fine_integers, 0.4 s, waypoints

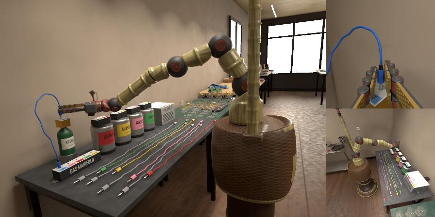R 902 409 1051, 72 69 0, 69 -72 1, 16. Base. Camera -141 1105 1265, 50 -84 -21, -87 -50 -6
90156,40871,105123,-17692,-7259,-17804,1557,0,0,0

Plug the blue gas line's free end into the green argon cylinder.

89918,40969,102937,-17702,-7228,-17703,0,-17,-58,-5
